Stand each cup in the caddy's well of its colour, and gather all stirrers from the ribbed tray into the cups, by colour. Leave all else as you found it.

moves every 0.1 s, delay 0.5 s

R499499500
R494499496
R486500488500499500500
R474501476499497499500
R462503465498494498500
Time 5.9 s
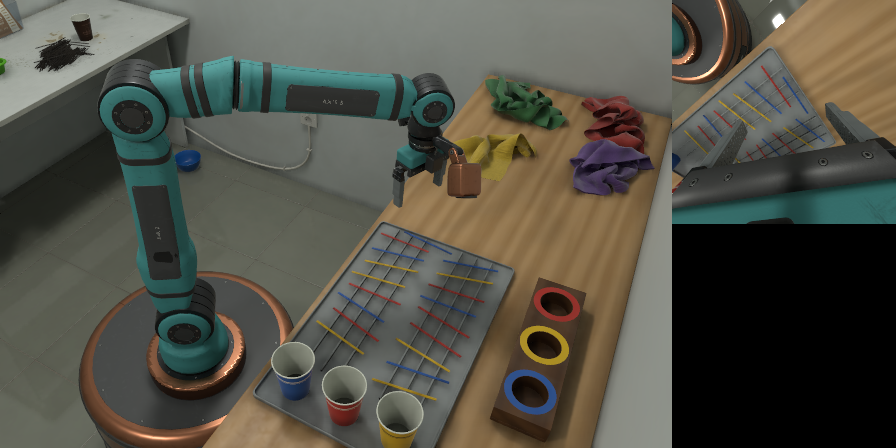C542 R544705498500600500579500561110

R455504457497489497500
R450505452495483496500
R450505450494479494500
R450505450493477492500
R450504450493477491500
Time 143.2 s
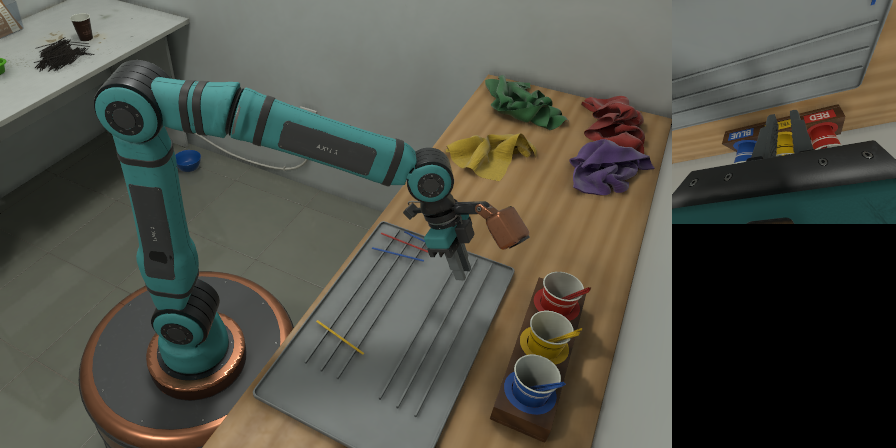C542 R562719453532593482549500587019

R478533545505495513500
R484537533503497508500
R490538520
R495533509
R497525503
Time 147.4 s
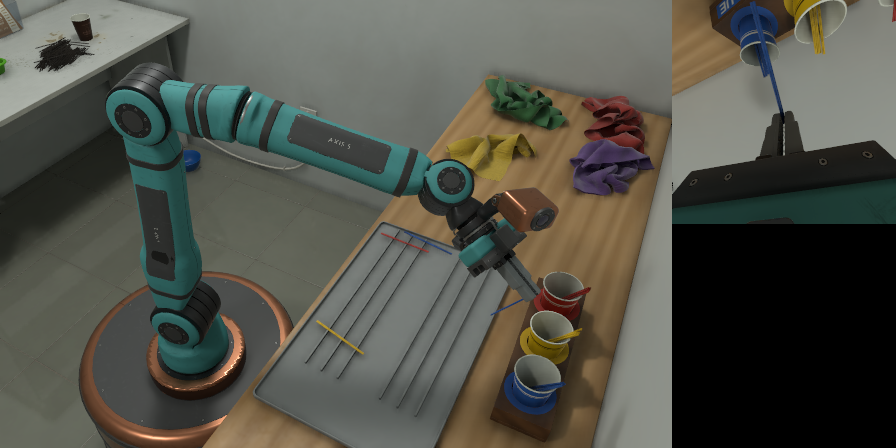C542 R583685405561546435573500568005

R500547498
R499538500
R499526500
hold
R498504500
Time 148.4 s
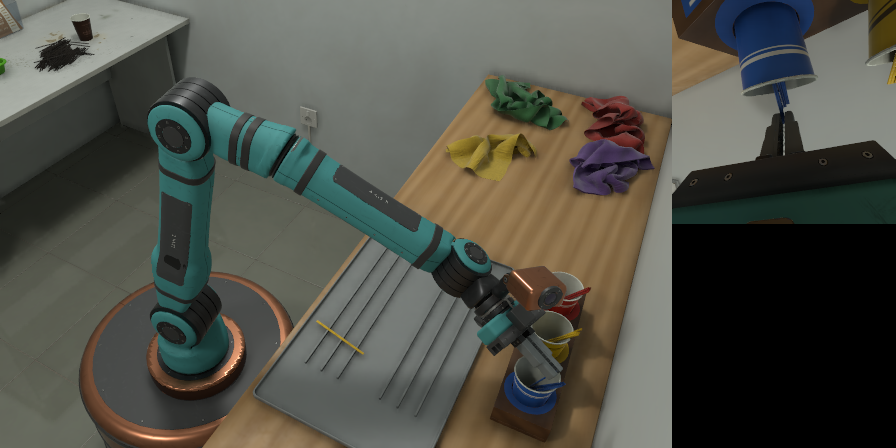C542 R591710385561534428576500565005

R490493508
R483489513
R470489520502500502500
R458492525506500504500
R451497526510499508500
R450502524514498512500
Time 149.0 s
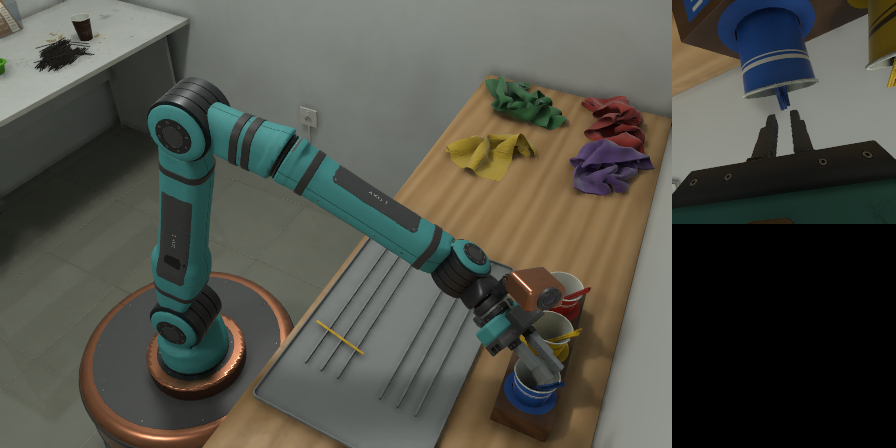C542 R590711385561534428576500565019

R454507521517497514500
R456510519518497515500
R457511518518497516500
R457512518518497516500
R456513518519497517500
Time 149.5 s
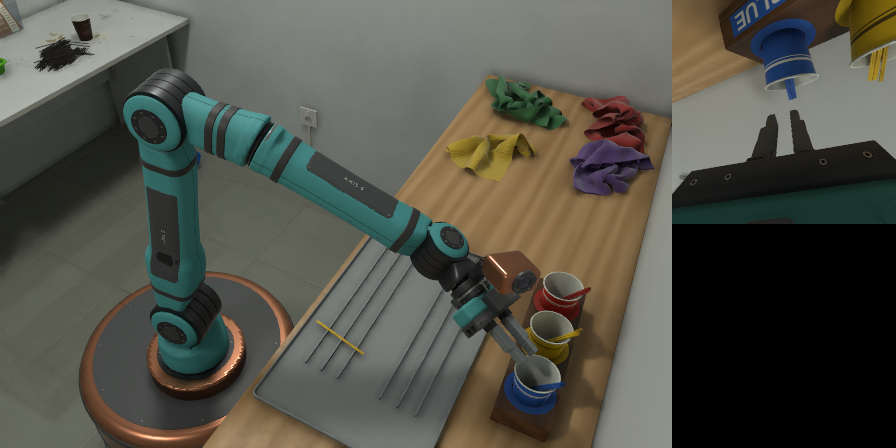C542 R578708393559540430576500565019

R456513518519497517500
R456513518518496517500
R456513519518496517500
R456513518518497517500
R456514518518497517500
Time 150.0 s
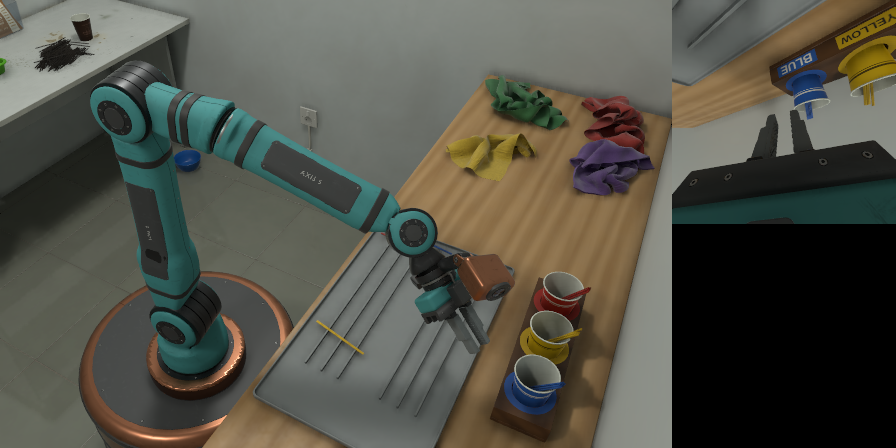C542 R560712400550566444574500568019

R456515517517497518500
R456515516517497518500
R455517516517497518500
R454520516516497518500
R454527516514498516500
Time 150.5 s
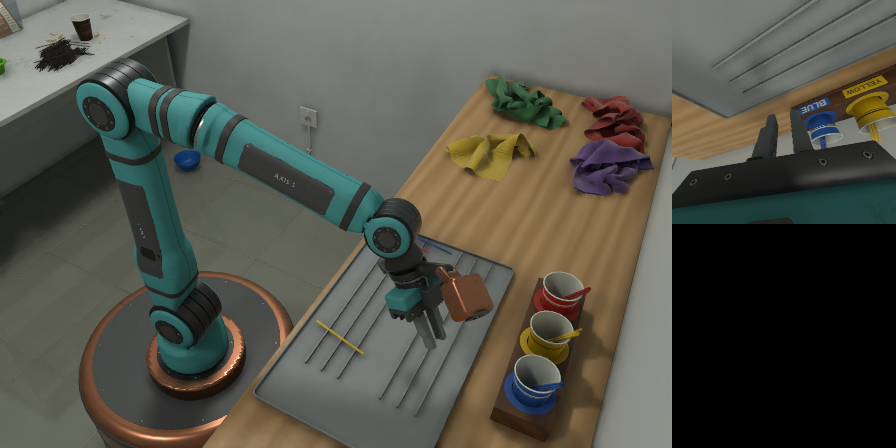C542 R543718407534588466570500571019

R455533515511498513500
R465537512507499509500
R477538507
R489533504
R495526501
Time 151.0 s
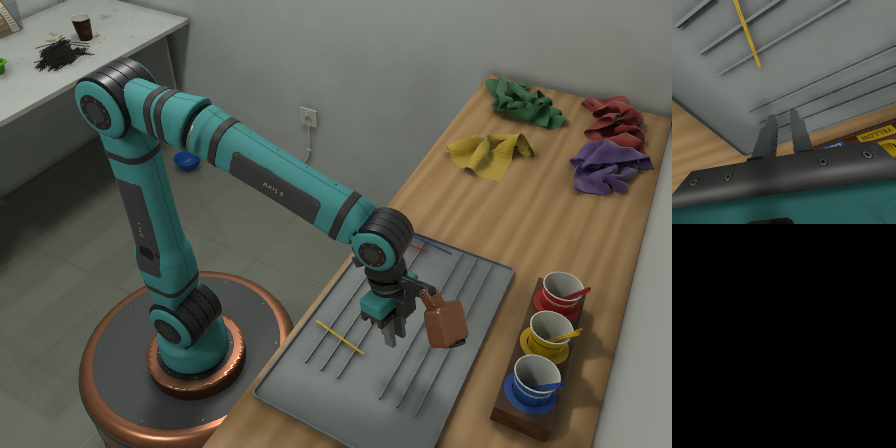C542 R523726414510599492567500575019

R498515501
hold
hold
hold
hold
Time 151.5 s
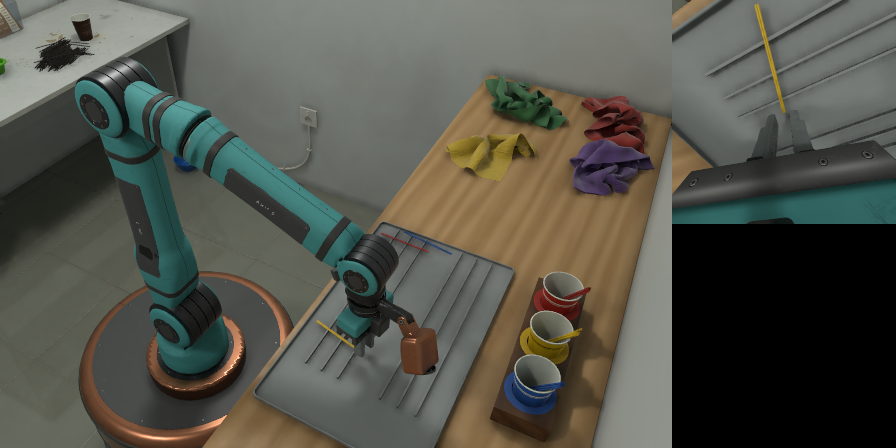C542 R512739418500600500566500575019

hold
hold
R500500500
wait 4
R499499500500500500488
hold
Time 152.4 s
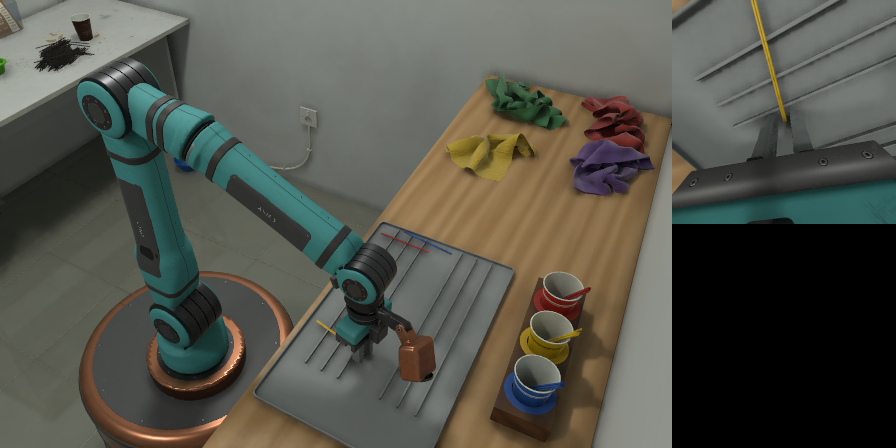C542 R512743418500600500566500575019

hold
hold
R500493501
R501483501
R508470500500500499500
R519459499498500497500
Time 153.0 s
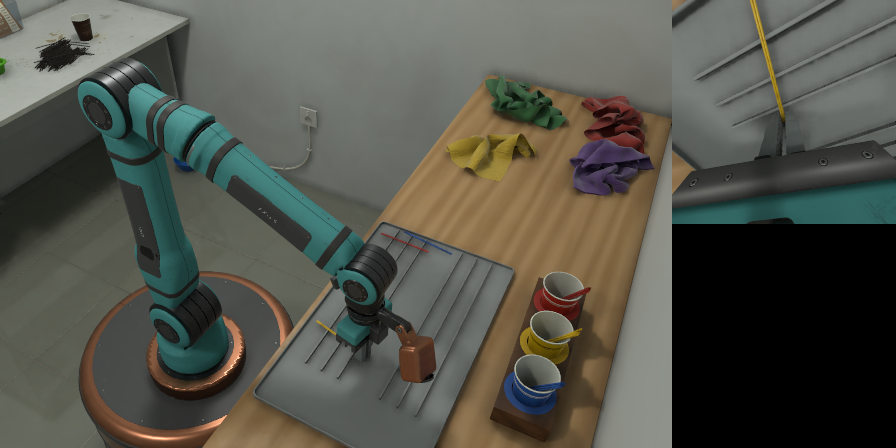C542 R512743418500600500566500575005

R533453498495500493500
R545452497490500489500
R551454496487500485500
R554458495484500482500
R554460495484499481500
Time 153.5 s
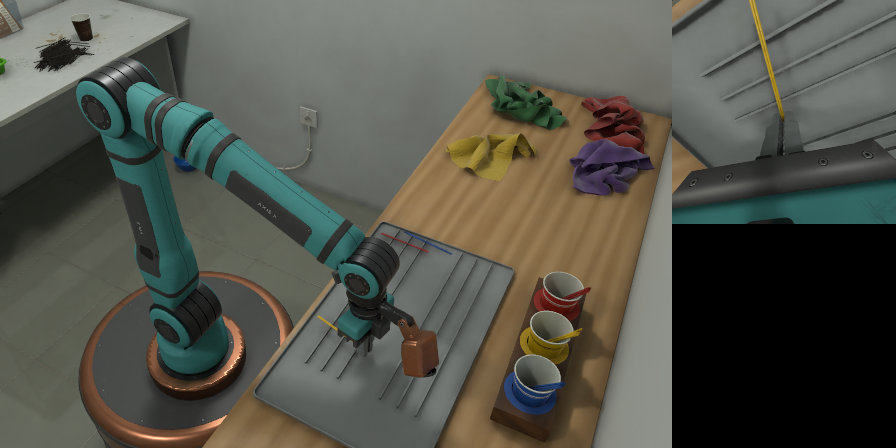C542 R514738418500600500566500575005

R554462495483499480500
R554463495483499480500
R554464496483499480500
R555463496483499480500
R555464496483499480500
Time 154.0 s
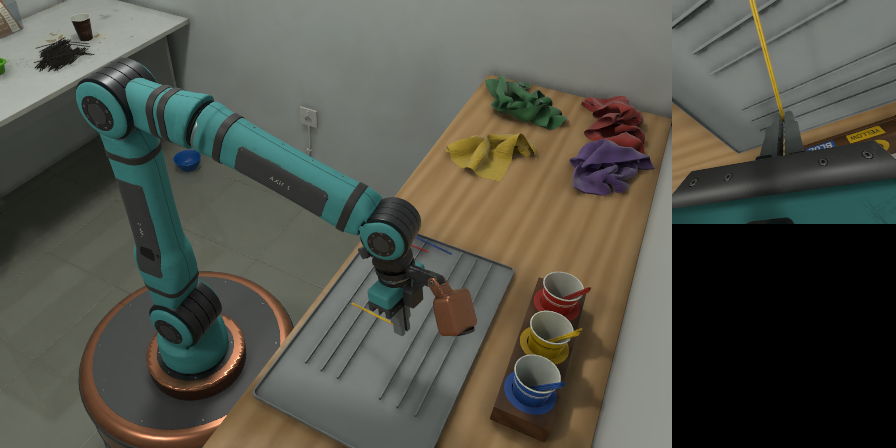C542 R535718416520596482566500575005

R555463496483500479500
R554463496483499479500
R554463497483499479500
R554463496483499480500
R557465497483499480500
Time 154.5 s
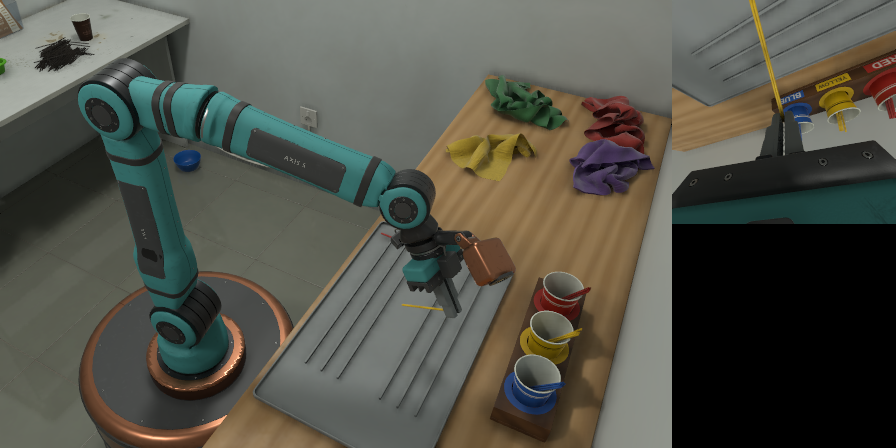C542 R555705414542583464565501576005

R560468497484499480500
R564478498486499482500
R565494498489499486500
R557516498493499491500
R541539499
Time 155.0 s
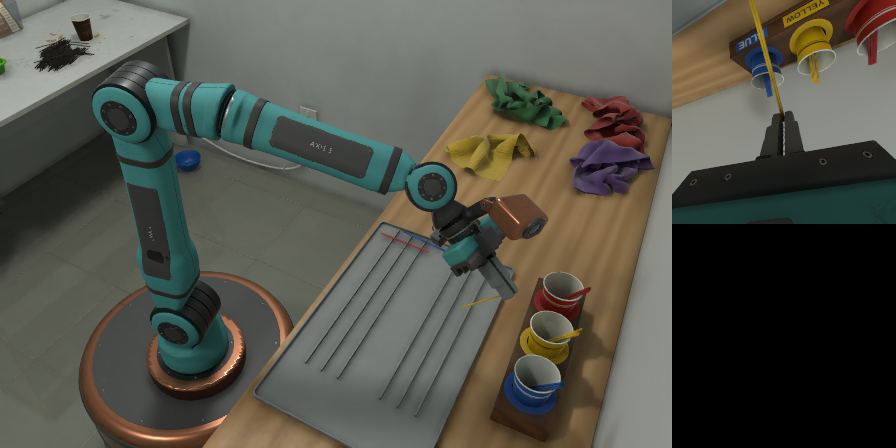C542 R577691413562558447565500576005

R522552500
R508555500499500499500
R501549500
R499539500
R499527500
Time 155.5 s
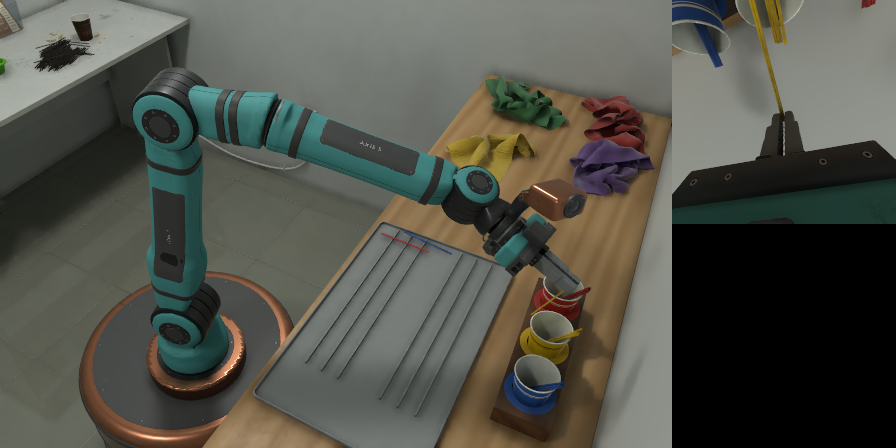C542 R604689412572535440564500577005

hold
R499506500
hold
hold
hold
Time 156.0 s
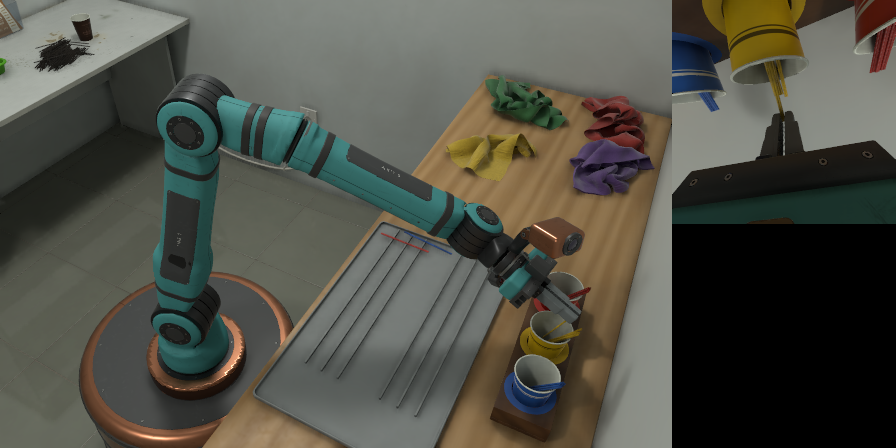C542 R606707412572534440564500577005

R497497502500500500514
R495496504
R490492509
R484489515
R475488527502500502500
R468490539504499505500
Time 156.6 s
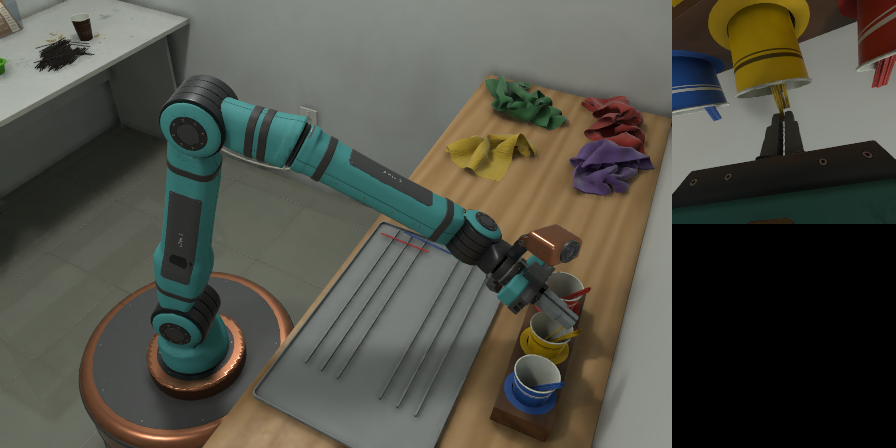C542 R606710412572534440564500577005

R464496548508498510500
R464502550512498514500
R466508548514497517500
R469511546516497519500
R470512545516496519500
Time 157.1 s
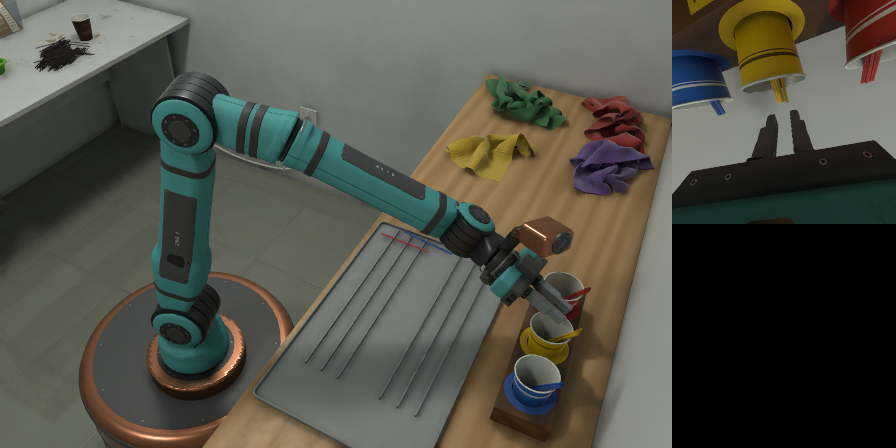C542 R602708416572535440564500577019

R471513545516496520500
R471514546516496520500
R471514546515497520500
R471514546515497520500
R471513545515497520500
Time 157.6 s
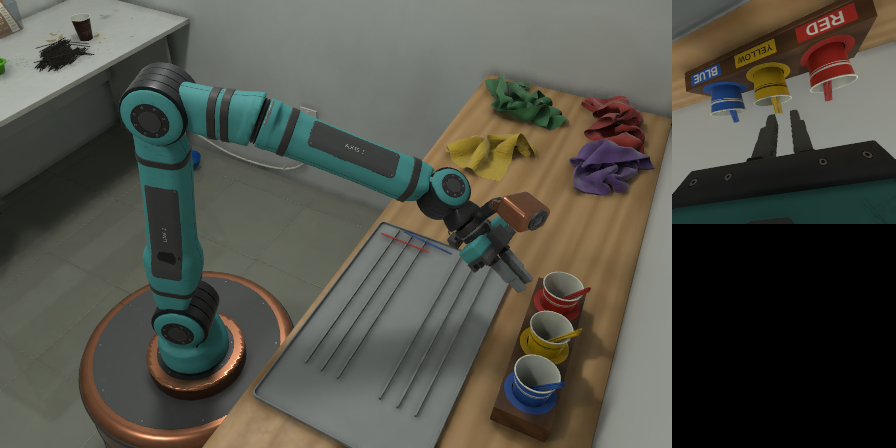C542 R588709435565555448562500578019

R470513544515497521500
R470514544515497521500
R470515544514497521500
R470515544514497521500
R470518544514497521500
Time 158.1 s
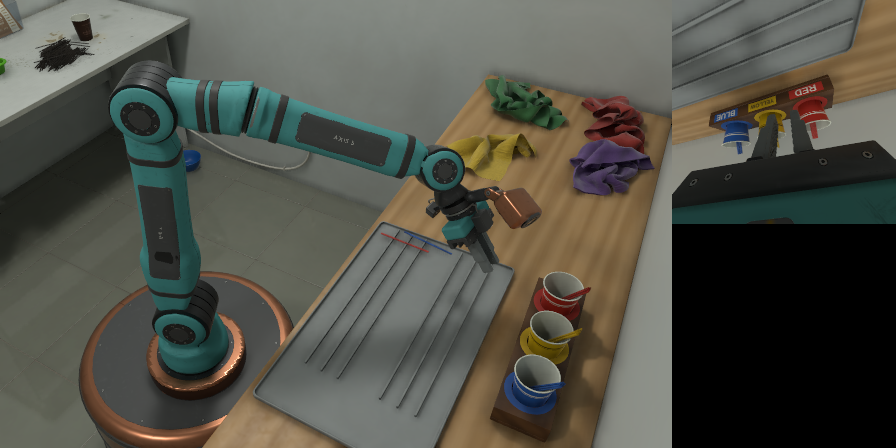C542 R577715453548580465558500581019

R469521545513497520500
R470528544511498518500
R472534541509498514500
R479538531
R486539518
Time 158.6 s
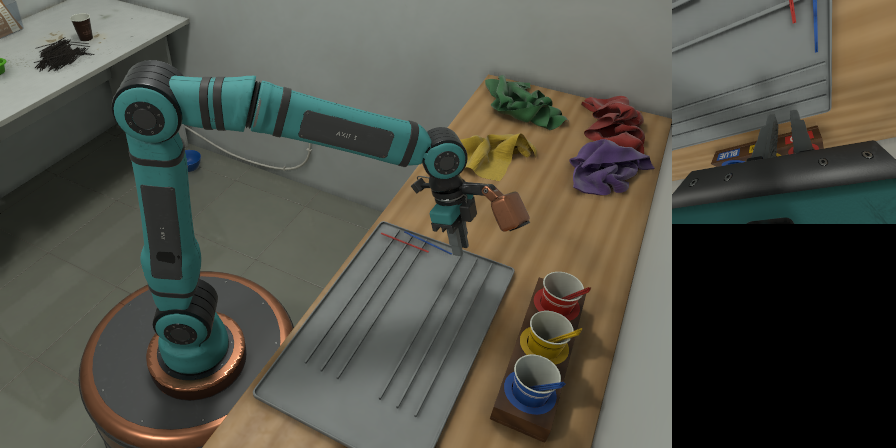C542 R565721471524596484555500584019

R493533508
R496525503
R498514501
hold
R499501500
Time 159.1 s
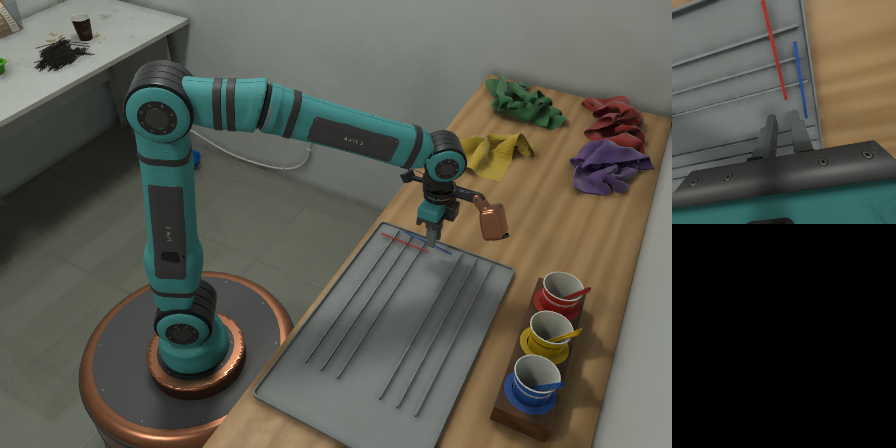C542 R554733488502600499551500586019

hold
hold
R499499500500500500488
hold
hold
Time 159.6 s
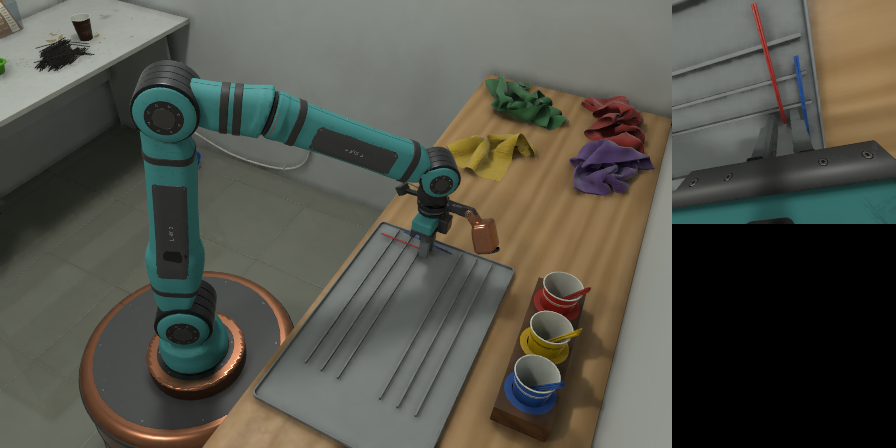C542 R552743490501600500551500586019

hold
R500493500
R500483499
R506469495499500499500
R514458487498501496500
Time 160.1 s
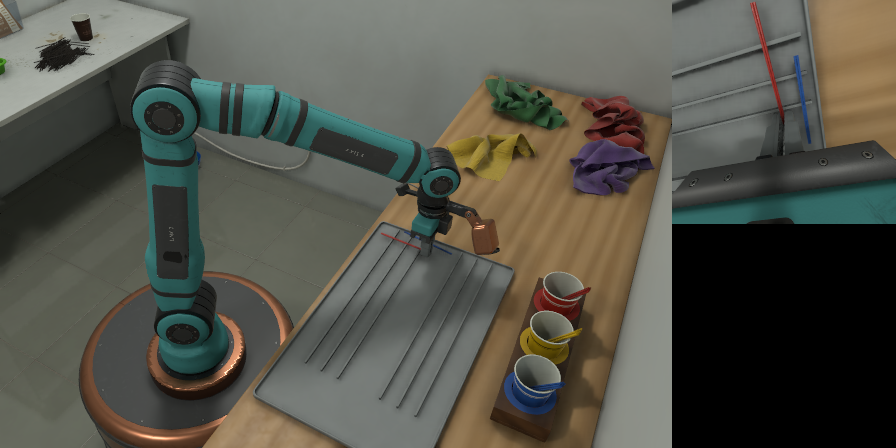C542 R552743490500600500551500586005

R525452480495501492500
R532452473491501486500
R536455471488501482500
R537459470487501480500
R537462470487501479500
R538464470486501478500
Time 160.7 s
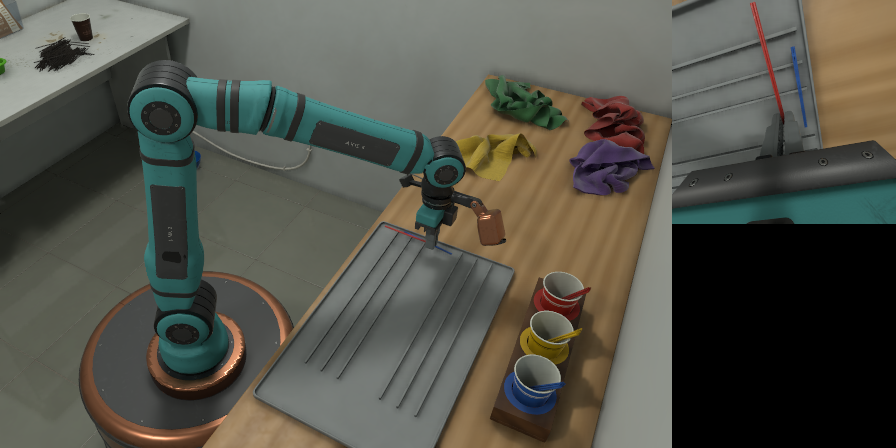C542 R556732487504600498552500585005

R538464470486502478500
R538464470486502478500
R538464470486501478500
R538465470486501478500
R537465470486501478500
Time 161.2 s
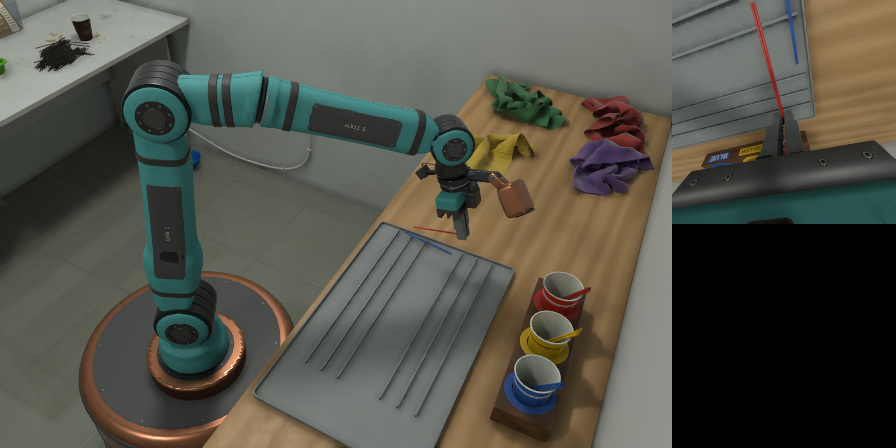C542 R570717476526595483553500585005

R537464471485501478500
R537464470485501478500
R538465470485501479500
R540467468486501479500
R543469466486501479500
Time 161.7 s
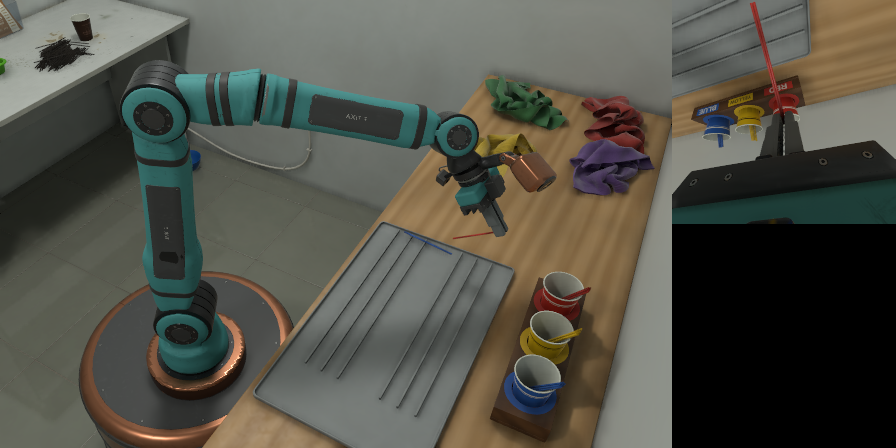C542 R586703464552578466555500584005

R545479464487501481500
R547496463490501486500
R541518467494501491500
R528541477497500495500
R515553488
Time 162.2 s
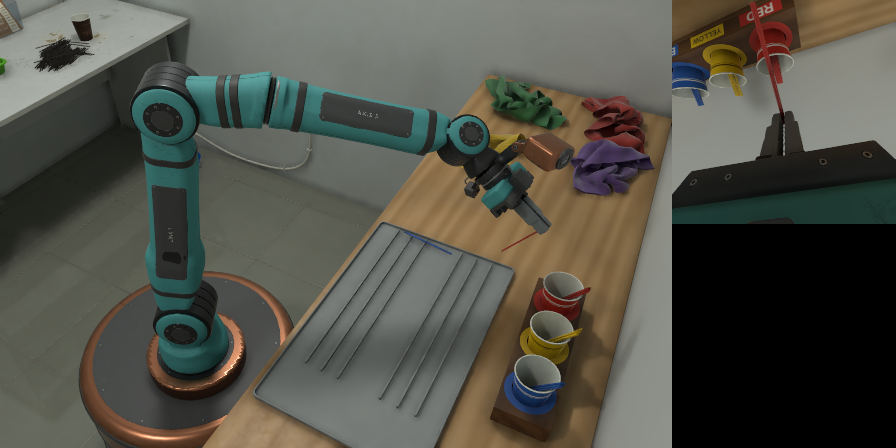C542 R603688450572549451557500582005

R504553495
R500546499
R499537500
R499525500
R499514500
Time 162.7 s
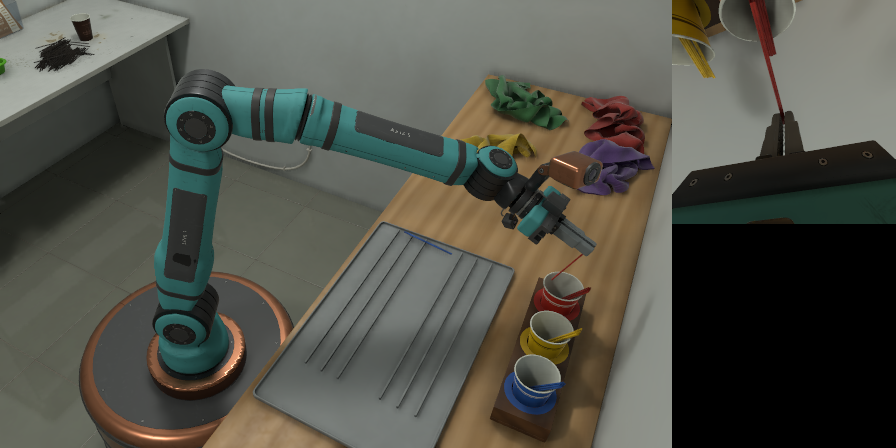C542 R618693439577535446557500582005

hold
hold
hold
hold
R497497502500500500514
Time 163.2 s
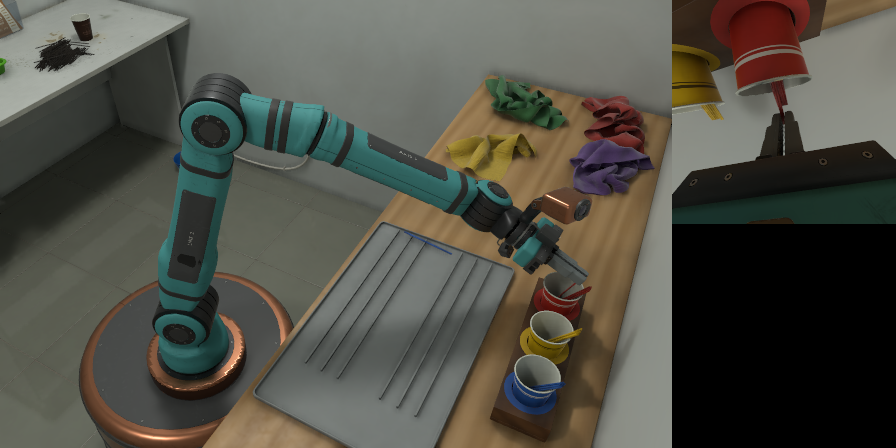C542 R619710438577534446557500582005

R495495504
R488491508
R481488514500500501500
R470488523504500506500
R462491530508499512500
R462495530512497517500
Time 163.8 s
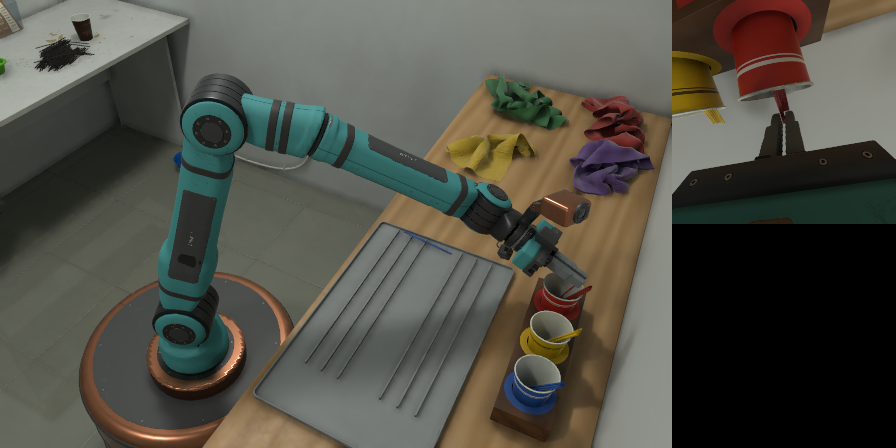C542 R619711438577534446557500582019

R467500528513495520500
R473503524514492521500
R477504523514489522500
R478504522513486523500
R478505522512483523500
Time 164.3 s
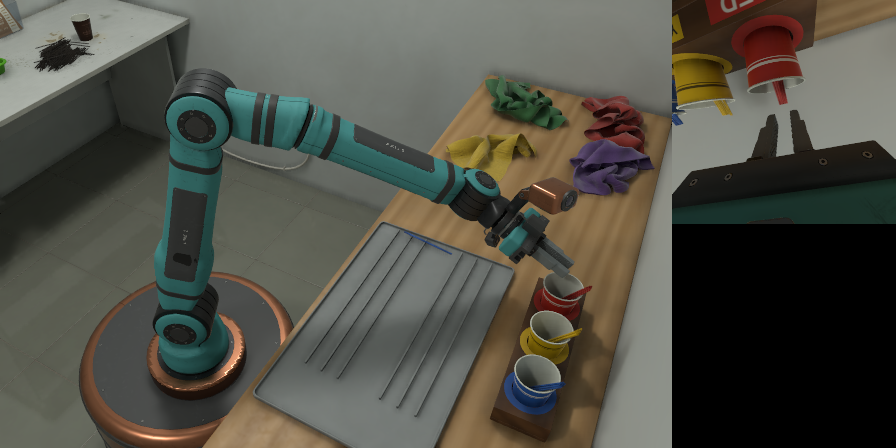C542 R611708444575540447557500582019

R479504522511480523500
R478504522509477521500
R479503522507475520500
R478503521505473518500
R479503520503472517500
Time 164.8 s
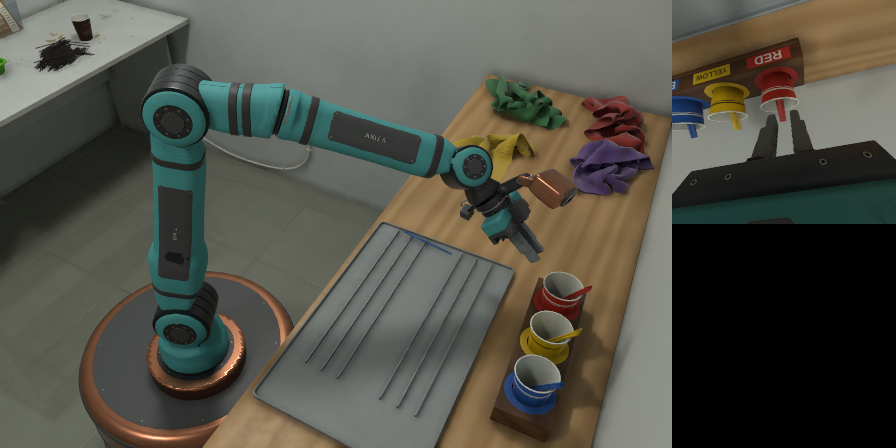C542 R599709454564568465548501588019

R478503519502472515500
R478504518500471514500
R479503517499471513500
R479503517498470512500
R479503517498470511500
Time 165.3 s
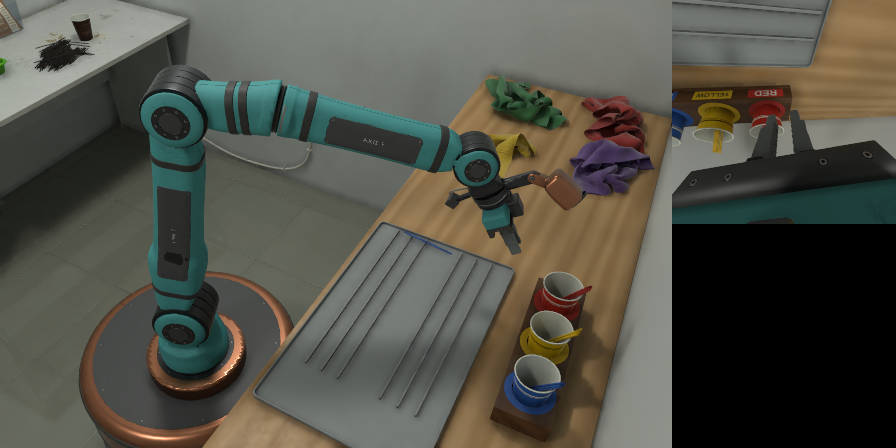C542 R591711463547588491518501598019

R479503517497470510500
R479502516497469509500
R479502515496469507500
R480502515496469506500
R480502515496469505500
